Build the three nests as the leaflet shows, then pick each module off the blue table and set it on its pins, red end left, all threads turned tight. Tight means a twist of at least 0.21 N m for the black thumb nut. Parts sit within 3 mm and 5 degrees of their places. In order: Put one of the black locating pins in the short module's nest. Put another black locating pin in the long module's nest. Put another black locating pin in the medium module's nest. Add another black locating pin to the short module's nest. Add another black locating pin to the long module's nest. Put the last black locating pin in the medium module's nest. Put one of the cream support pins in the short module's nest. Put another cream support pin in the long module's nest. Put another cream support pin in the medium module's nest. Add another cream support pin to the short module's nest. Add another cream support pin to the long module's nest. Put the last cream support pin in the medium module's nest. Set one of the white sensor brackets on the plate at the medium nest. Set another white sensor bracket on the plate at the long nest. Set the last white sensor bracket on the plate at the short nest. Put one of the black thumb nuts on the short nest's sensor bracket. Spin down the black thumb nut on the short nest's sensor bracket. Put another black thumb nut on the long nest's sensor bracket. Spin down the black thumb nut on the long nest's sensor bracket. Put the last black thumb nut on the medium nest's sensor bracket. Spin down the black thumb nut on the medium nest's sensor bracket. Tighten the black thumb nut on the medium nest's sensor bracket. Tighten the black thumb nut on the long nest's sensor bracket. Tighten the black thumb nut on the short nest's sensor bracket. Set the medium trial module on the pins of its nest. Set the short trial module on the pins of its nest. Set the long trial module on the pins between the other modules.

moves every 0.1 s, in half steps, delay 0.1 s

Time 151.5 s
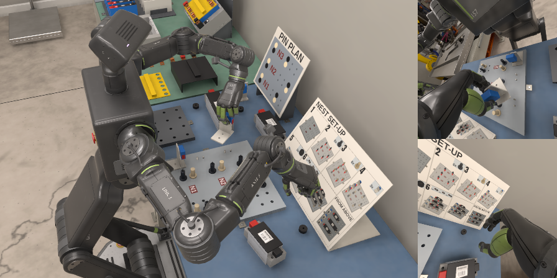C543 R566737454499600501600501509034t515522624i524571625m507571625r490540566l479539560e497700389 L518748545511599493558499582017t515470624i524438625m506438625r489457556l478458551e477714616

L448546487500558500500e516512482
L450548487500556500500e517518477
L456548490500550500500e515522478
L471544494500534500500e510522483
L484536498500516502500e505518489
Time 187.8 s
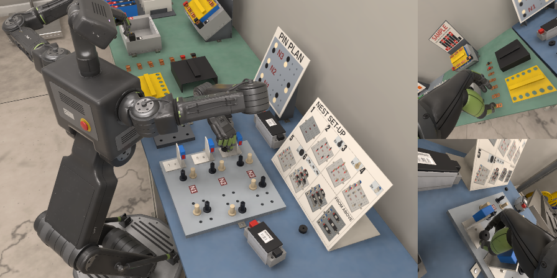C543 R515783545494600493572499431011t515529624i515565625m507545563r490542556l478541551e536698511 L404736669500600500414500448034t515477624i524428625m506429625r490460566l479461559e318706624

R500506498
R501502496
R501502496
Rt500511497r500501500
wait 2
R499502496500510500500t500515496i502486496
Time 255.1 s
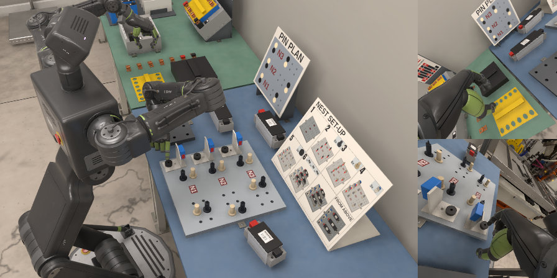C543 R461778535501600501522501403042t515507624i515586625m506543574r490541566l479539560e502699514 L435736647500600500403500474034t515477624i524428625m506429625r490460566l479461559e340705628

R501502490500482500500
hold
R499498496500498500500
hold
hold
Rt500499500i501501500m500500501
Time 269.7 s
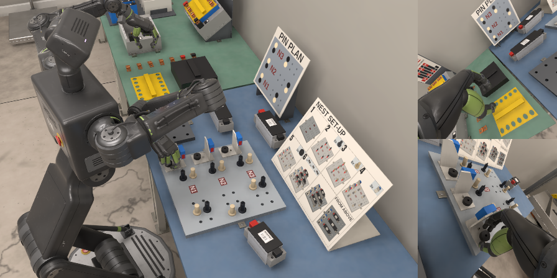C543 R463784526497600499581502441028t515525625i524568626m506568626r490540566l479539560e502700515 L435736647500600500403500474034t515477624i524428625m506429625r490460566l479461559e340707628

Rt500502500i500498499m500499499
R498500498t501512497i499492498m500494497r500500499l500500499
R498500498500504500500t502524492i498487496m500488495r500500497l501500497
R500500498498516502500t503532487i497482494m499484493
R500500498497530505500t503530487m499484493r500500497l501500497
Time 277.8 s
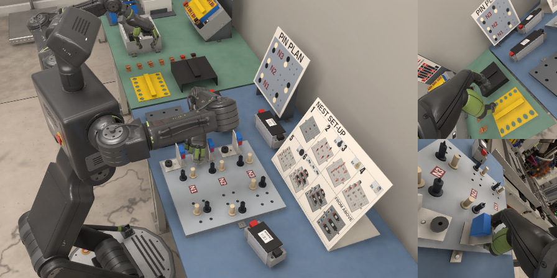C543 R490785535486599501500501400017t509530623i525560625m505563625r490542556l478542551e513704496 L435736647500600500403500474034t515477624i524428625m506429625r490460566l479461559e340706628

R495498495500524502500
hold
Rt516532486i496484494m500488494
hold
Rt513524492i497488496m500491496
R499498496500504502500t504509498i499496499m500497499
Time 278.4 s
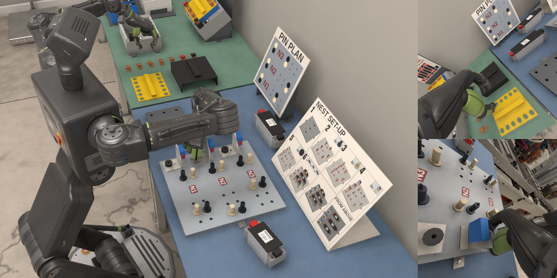C543 R489785535487599503483501401017t509530624i524561625m506561624r490542556l478542551e513705495 L435736647500600500403500474034t515477624i524428625m506429625r490460566l479461559e340706628

R499496496t500499500i501501500m499501500
Rt500497500i500503500m499503500
R500498498500500502500t500496500i500505500m499505500e498492502
R502498498500494502500t504495500i500508500m500507501r500500503l501499504e497496508
R500500498500484502500t506496500i500506500m501505501r500499504l500499503e497496506
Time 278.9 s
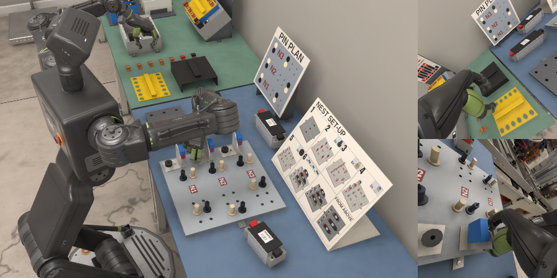C543 R489785535486599503483500401025t508525624i524565625m505566624r490542556l478542551e513704495 L435736647500600500403500474034t515477624i524428625m506429625r490460566l479461559e340706628

R502500500500466502500t507497500r500498507l501498506
R500500500500450502500t506499500r500499504l500500503
R500496502502438498500i499500500r500500504l500500503
R500500498501430494500t501501501r500500502l500500502
R498498498503426492500t498501501r500500502
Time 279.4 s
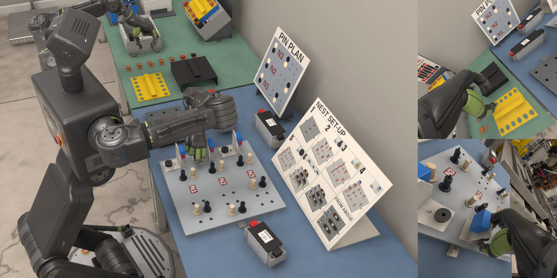C543 R489785535486599498526502403033t517522624i524570625m506569625r490541563l478540557e512702499 L435736647500600500403500474034t515477624i524428625m506429625r490460566l479461559e340707628

R498496498505426491500t498502500r500500502
R497498496507426489500l501500501
R497498496509432489500r500499501
R498498498507458493500l500499501
Rl500499501
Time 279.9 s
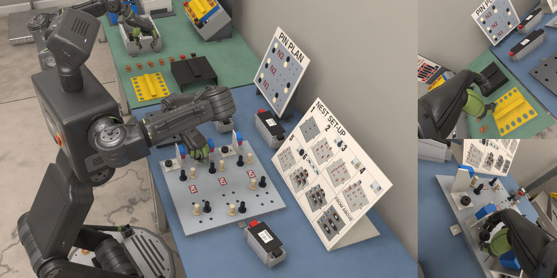C543 R489785535497600499580502440031t515524624i523570625m506569625r490540566l479540559e510697501 L435736647500600500403500474034t515477624i524428625m506429625r490460566l479461559e340707628

R500498498
hold
Rt500504500i500495500m500495500
R500496498
R500496498500502500500t500504500i500495500m500495500
Rt500499500i500495500m500495500
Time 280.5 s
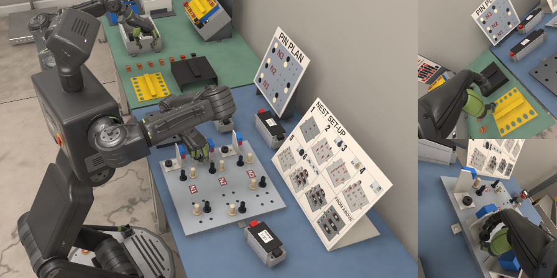C543 R489785535497600499581502442025t515526624i523566625m506566625r490540566l479539560e510696501 L435736647500600500403500474034t515477624i524428625m506429625r490460566l479461559e340707628

R500500498i500495500m500495500
Rt500506499i500498499m500498499
R498500498500502502500t502520495i499493498m500494497r500501498l500501498
R498500498499516504500t503531489i498488495m500489494r500500497l501500497
R500500498495530505500t504532487i498485494m499486493l501500497
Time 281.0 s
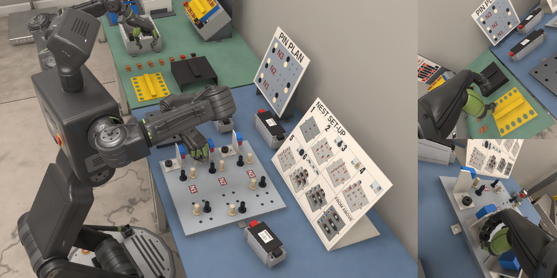C543 R489785535496600499580502440020t515528624i524563625m506563625r490540565l479539559e510696501 L435736647500600500403500474034t515477624i524428625m506429625r490460566l479461559e340707628

R502498498495536505500i498483494m499484493r500500497l501501497
R501498496495536505500t506531488r500500497l501500497
R499498494497538506500t508531488i497485495r500500497l500500498
R499498494497538506500r500500497l500500498
R499498494497536506500t511531487l500500498e500508502
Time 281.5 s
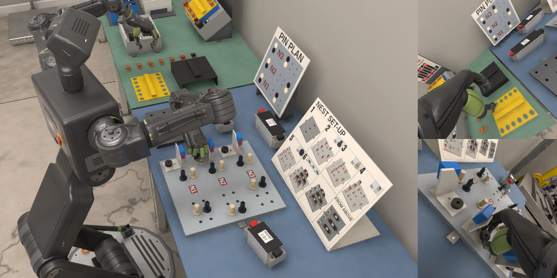C543 R489785536491599496555502416017t509529624i525561625m506563625r491540560l479539554e510699501 L435736647500600500403500474034t515477624i524428625m506429625r490460566l479461559e340707628

R497498494497538505500t513532487m499483492r499501497l500501498
R497498494499538504500
R497498494499540506500t516532487l500501499
R497498494499540506500
R495498495501538504500t517532486r500501499l500501499
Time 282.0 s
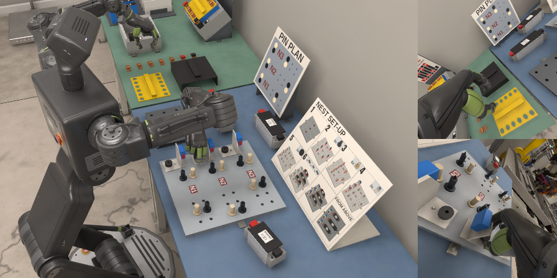C543 R490785536485599497523501403017t508529624i525560624m507563625r490541557l479541552e511702500 L435736647500600500403500474034t515477624i524428625m506429625r490460566l479461559e340706628

R495498495502538500500
R495500495500540500500t518533486r500502499
R491500493500540500500
R493500493500538502500m498480491
R493500495501526504500
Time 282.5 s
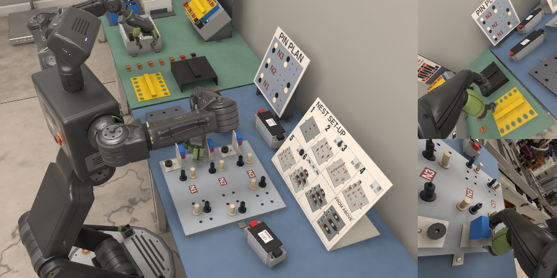C543 R490785535487599502489501401017t513530624i525559624m506564625r490543556l478542551e513704496 L435736647500600500403500474034t515477624i524428625m506429625r490460566l479461559e340706628

hold
Rt515532486i495487495m501484492
hold
Rt512524491i497490496m500488494
Rt504509498i499496499m499495498
R497498496t499499500i501500500m499501500
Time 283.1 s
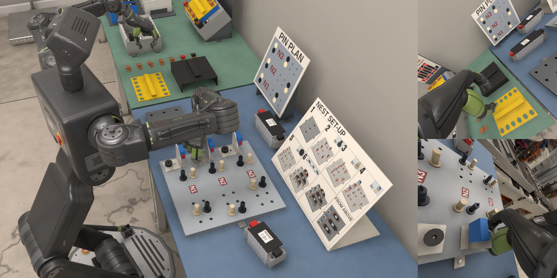C543 R489785535488599503483501402017t513529624i525561625m506562625r490543556l478542551e513704495 L435736647500600500403500474034t515477624i524428625m506429625r490460566l479461559e340706628

Rt500497500i500503500m499503500
R497500496501502504500t501496500i500505500m499505500
R499500496501494504500t503495500i499508500m500506500r500500503l500498504
R502500498500484502500t503496500i498507500r500499504l500499503
R502502500500466502500t503497500i498504500m501502500r500498507l501498506
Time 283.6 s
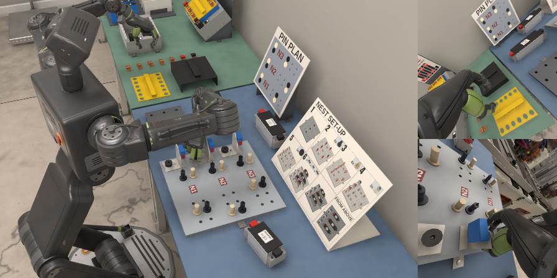C543 R489785535486599503484501401027t513525624i526566625m505568625r490543557l478541552e513704494 L435736647500600500403500474034t515477624i524428625m506429625r490460566l479461559e340706628

R500500500500450502500t503498500
R500498500500438500500t502499500m501500500r500501503l501499504
R500498498499430496500t501501500r500500502e487478526
R498498498503428492500t499502500r500500502
R498496498505426489500l500500501
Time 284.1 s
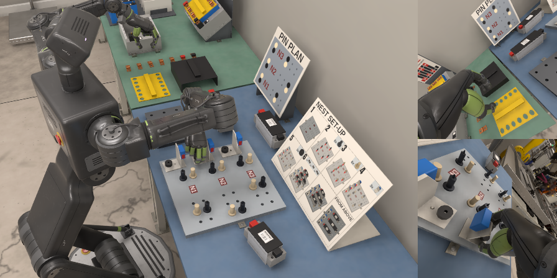C543 R489785535486599497532501405033t516522624i524570625m506570625r490541564l479539559e511702500 L435736647500600500403500474034t515477624i524428625m506429625r490460566l479461559e340706628

R497496496509426489500r500499501
R497498496511432488500r500499501
R498498498507458493500
hold
hold
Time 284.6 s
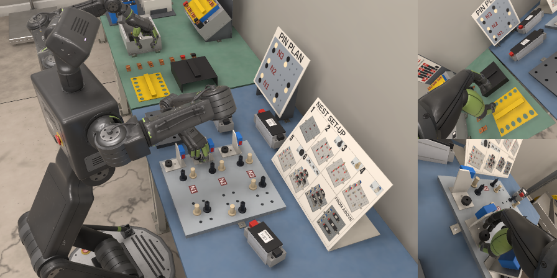C543 R489785535497600499581502441031t515524624i524570625m506570625r490540566l479539559e510696501 L435736647500600500403500474034t515477624i524428625m506429625r490460566l479461559e340706628

hold
Ri500499501
Rt500504500i500496500m500495500
R502498498
Rt500504500i500494500m500495500
Rt500503500m500495500
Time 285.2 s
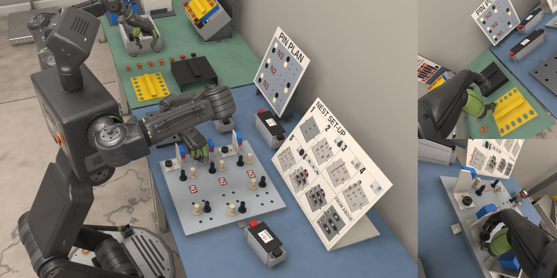C543 R489785535497600499581502441025t515526624i524567625m506566625r490540566l479539559e510696501 L435736647500600500403500474034t515477624i524428625m506429625r490460566l479461559e340706628

Rt500499500i500496500m500495500
Ri500494500m500500499
R499500496498508500500
R500500498496522503500t500507499i499498499m500495498
R498500498495534505500t501518495i499495497m500490497r500500497l500501498
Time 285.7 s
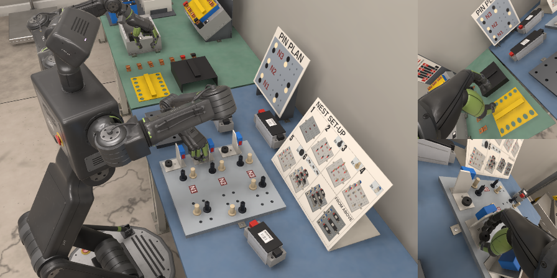C543 R489785535497600499580502439023t515525624i524561626m506564625r490540566l479539559e510696502 L435736647500600500403500474034t515477624i524428625m506429625r490460566l479461559e340706628

R498500498495538507500t502517496l501500497
R499500496495538507500t503518495i499493497m499489496r500500497l501500497
R499498496497536506500t505520494i498491497m499487495r500500497l501501497
R499498494497538506500t506523492i497490497m499486494r500500497l501500498
R497498494497538506500t508526491i497489496m499485493r500500497l500500498
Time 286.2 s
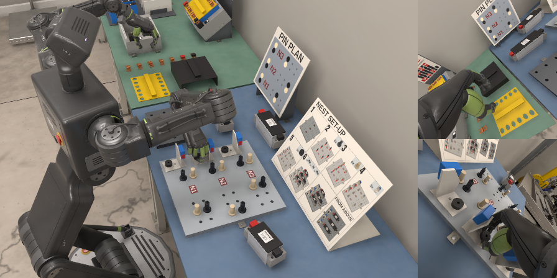C543 R490785536491599496555501417018t512528624i525561625m506563625r490540562l479539556e510700501 L435736647500600500403500474034t515477624i524428625m506429625r490460566l479461559e340706628

R497498494499538504500t510529489i497487495m499483492r500500497l500500498
R497498494499538504500t512530488i497486495l500500498
R497498494499538506500t513531488r500501498l500501498
R497498496501538504500t514531488e505506489
R497498496500538502500
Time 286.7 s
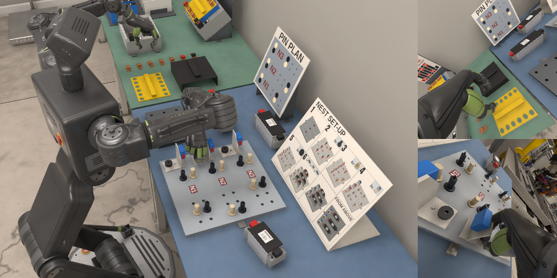C543 R490785535485599497523501403017t508529623i525560625m507562625r490540558l479540553e512703499 L435736647500600500403500474034t515477624i524428625m506429625r490460566l479461559e340706628

R497498496500540500500t518531488m498483492r499501499l500501499
R495498497500540500500
R495498497502540500500t522532487l500501499
R499498496502530500500i496485494m500486493r500501499
R502498498500516500500
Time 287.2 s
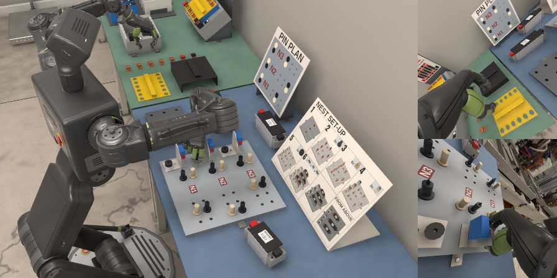C543 R489785535485599502488500401014t506531623i526560625m504559624r490541557l478541551e513704495 L435736647500600500403500474034t515477624i524428625m506429625r490460566l479461559e340707628

Rt523531487r500502499
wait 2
Rt513516496i497492497m501493497
R502496498t499500500i500499500m500499500r500499500
Rt500498500i500502500m500502500
Rt501496500i500505500m499504500
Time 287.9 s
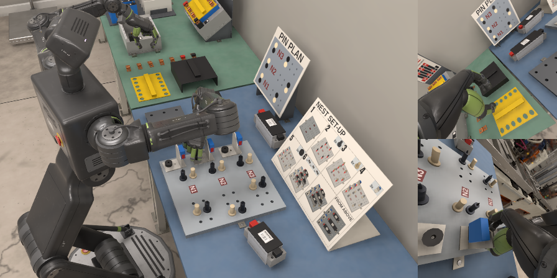C543 R489785535486599502483500401015t504530623i526560625m505560625r490543556l478542551e513705495 L435736647500600500403500474034t515477624i524428625m506429625r490460566l479461559e340707628

Rt505493500i501509500m500508500r500499502l500499501
Rt509493501i500509500m501509500r500497503l501497503
Rt511495501i498505500m502505500r500499506l501498505
R502496498t511497501i497501500r500499504l500499503
R502480498t509499501r500500503l500500502
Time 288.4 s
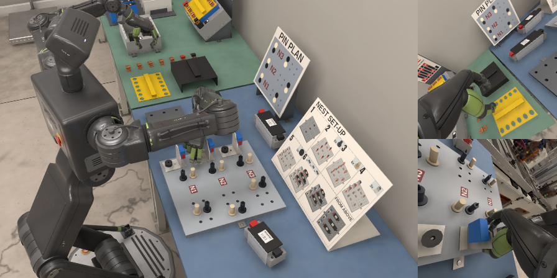C543 R489785535486599503481500402033t511523624i526570625m505570625r490540560l479539554e513705494 L435736647500600500403500474034t515477624i524428625m506429625r490460566l479461559e340707628

R504460497t507499501m500500501r500500502l500500502
R506434499500496502500t504500501r500500502
R510416501500488500500t501501500r500500502
R521422505500470498500t496502500r500500502l500500502e489444510
R536440511499452496500t495502500r500500502e481436521
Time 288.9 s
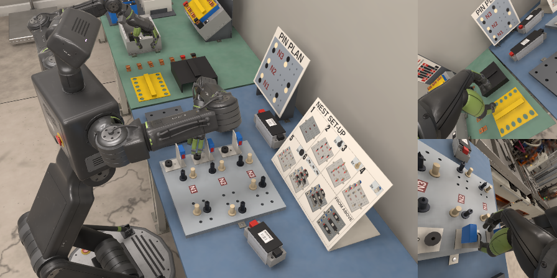C543 R491772536486599503486500401033t521522625i524570625m506570626r490540564l478539557e513697492 L435736647500600500403500474034t515477624i524428625m506429625r490460566l479461559e340707628

R547462516501440494500e481454523
R551482517501434492500t498501500r500500501l501500501e490482514
R553500517501432492500
R551512517503432494500
R551524515505434493500
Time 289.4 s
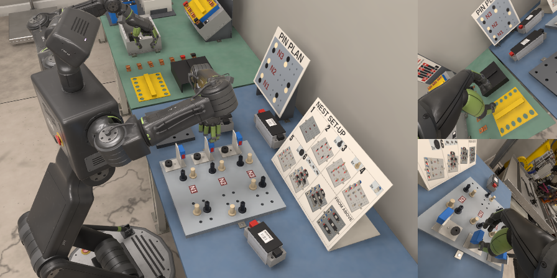C543 R503764540491600497540501408031t515524625i524570625m506570626r490540566l479539559e510688496 L435736647500600500403500474034t515477624i524428625m506429625r490460566l479461559e340706628

R548534514505438493500
R538548511503450495500
R525558507504466497500
R512554502504482497500
R504542499
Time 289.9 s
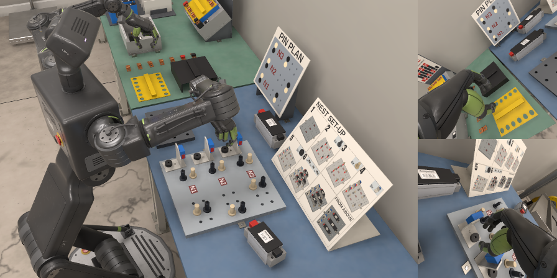C543 R515775545496600498579502439031t515524625i524570625m506570626r490540566l479539559e512691494 L435736647500600500403500474034t515477624i524428625m506429625r490460566l479461559e340706628

R498522498
hold
R499500496
hold
hold
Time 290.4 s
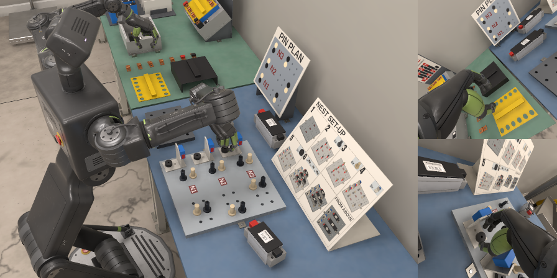C543 R515781545497600499581502441031t515524625i524570625m506570626r490540566l479539559e512695495 L435736647500600500403500474034t515477624i524428625m506429625r490460566l479461559e340706628

hold
R498506500
R496514501500498500500
R498520500
R500520498
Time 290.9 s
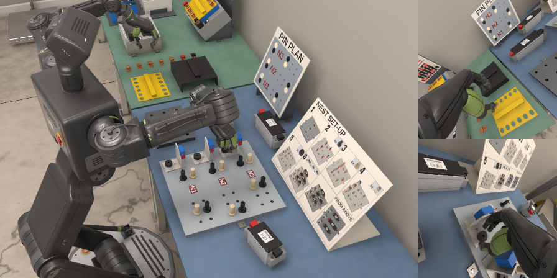C543 R515783545497600499581502442031t515524625i524570625m506570626r490540566l479539559e512696496 L435736647500600500403500474034t515477624i524428625m506429625r490460566l479461559e340706628

R499512496
Ri500500501
hold
hold
R500496500t500506500i500494500m501494500
R502496500502502500500i500493500
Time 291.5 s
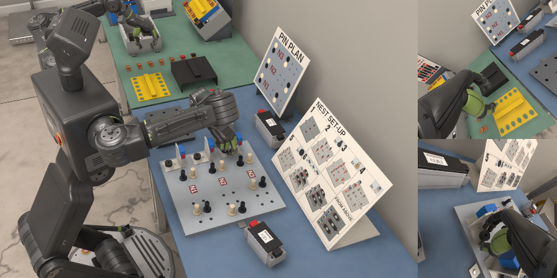C543 R515785545497600499581502442031t515524625i524569626m506570626r490540566l479539559e512698497 L435736647500600500403500474034t515477624i524428625m506429625r490460566l479461559e340706628

Rt500506500i500493500m500494500
R500500498t500501499i500493499m500499499
Rt500507498i499496499m500496498
R500500498500502500500t502520494i498491497m500490496r500500498l500500498
R500500498498514502500t503530489i497487495m499485494r500500497
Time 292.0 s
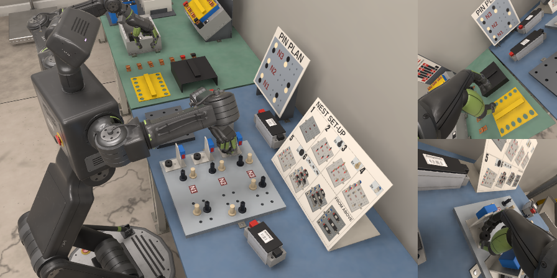C543 R515785545497600500581502441021t515528624i524562626m507565625r490540566l479539559e512698497 L435736647500600500403500474034t515477624i524428625m506429625r490460566l479461559e340706628

R500498498495530505500t503524492i498489496m499488496r500500497l501500497
R500498498495536505500t504524492m499488495r500500497
R499498496495538507500t505526490i498488495m500486494r500500497l501501498
R497498496495538507500t506528489i498487495m500485493r500500497l500500498
R497498496497536505500t507531488i497486495m499484493r500500497l500500498
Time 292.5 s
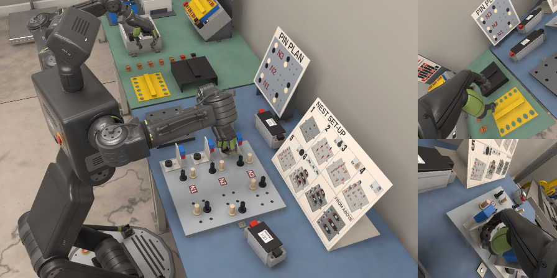C543 R515786546492600496560502420018t512530624i524561625m507565625r490540561l479540555e511701500 L435736647500600500403500474034t515477624i524428625m506429625r490460566l479461559e340706628

R497498496499536504500t508532487i497485495m498483493l500500498
R497498496499538506500m499483492r500501497l500501498
R497498496499538506500l500501498
R497498496499538506500
R495498497499538504500t509531487i496485494r499501499l500501499
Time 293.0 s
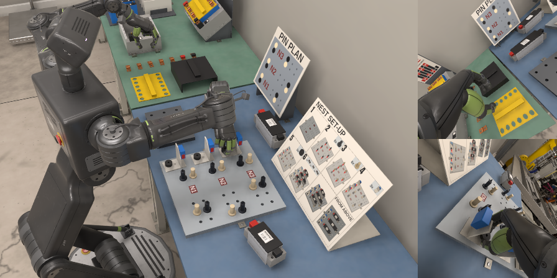C543 R516785546486599497529501404018t512530624i525561625m507565625r490541557l479540552e510705502 L435736647500600500403500474034t515477624i524428625m506429625r490460566l479461559e340706628

R495498497500538502500
R495498495500536502500
R493498495502538500500t511532486r500501499l500501499
R494498497502538500500
R494498497500536500500t514532486m498483492r500502499
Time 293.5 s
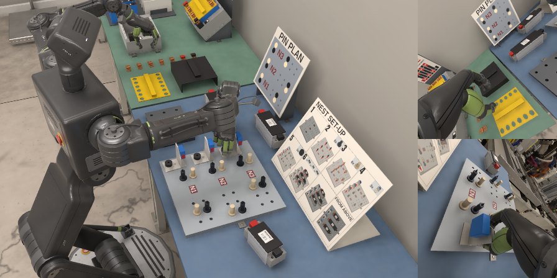C543 R516786545486599501495501400018t510530624i525561625m508565625r490542556l478542551e510708502 L435736647500600500403500474034t515477624i524428625m506429625r490460566l479461559e340706628

R495498497500524500500
R496498499
Rt516532486i496483494m498484493
hold
Rt513525491i497487495m499488495
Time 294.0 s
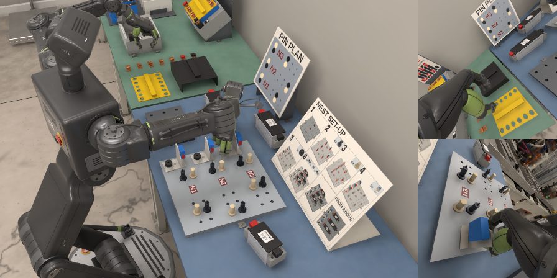C543 R515785545487599503482500402017t510530624i524562625m506564625r490543556l478542551e510710502 L435736647500600500403500474034t515477624i524428625m506429625r490460566l479461559e340706628

R498496498t504509498i499495498m500496498
Rt500499500i500501500m501501500
Rt500497500i500503500m500503500
Rt500495500i500504500m500505500
R500498498500494502500t503493500i499506500m500507500r500498504l500498503
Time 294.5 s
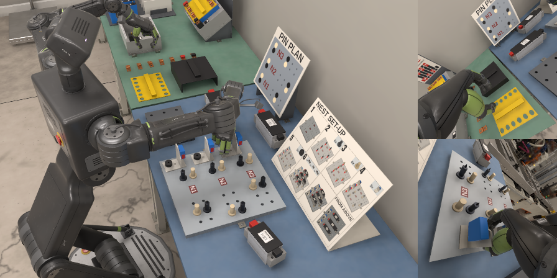C543 R515785545486599503482500402023t510528624i525565626m507566625r490543556l478542551e510710502 L435736647500600500403500474034t515477624i524428625m506429625r490460566l479461559e340706628

R502500498500482502500t505494500i499506500m500503500l500499503e495490509
R502500498500466502500t506496500i499503500r500498507l501498506
R500498498500450502500t505498500r500500504l501499503
R500498498500436498500i500499500r500500504l501498503
R500498498501430494500t500501500l501499503
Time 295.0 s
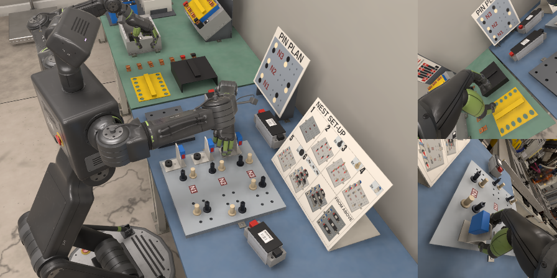C543 R515785545485599499513501401034t516521624i524571626m507570625r490541563l479540556e510707503 L435736647500600500403500474034t515477624i524428625m506429625r490460566l479461559e340706628

R498498498503428492500t498502500r500500502
R498498498507428491500r500500502
R497498496509428491500t499502500l500500501
R499498496509432491500r500499501
R499498496505458493500
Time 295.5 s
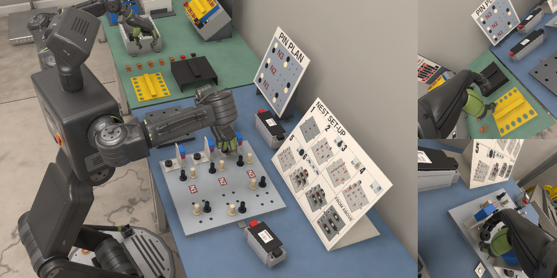C543 R515785545495600498573502432032t515523624i524570626m507570625r490541566l479539559e511700499 L435736647500600500403500474034t515477624i524428625m506429625r490460566l479461559e340706628

hold
R500498500502498500500
hold
hold
R500496500t500504500i500495500m499495500
R500496500500502500500
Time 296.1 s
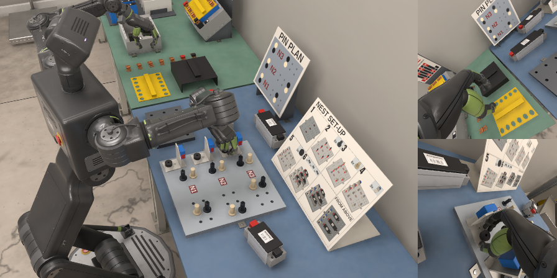C543 R515785545497600500581502442031t515524624i523570625m507570625r490540566l479539559e512698497 L435736647500600500403500474034t515477624i524428625m506429625r490460566l479461559e340706628

Ri500495500m500495500
R500500498498500500500t500503500i500495500m500495500
Rt500499500i500499500m500499500
R500500498500502500500t501511497i500494498m500495498r500500499l500501499
R500500498498516502500t502524492i499489496m500490495r500500497l500500498
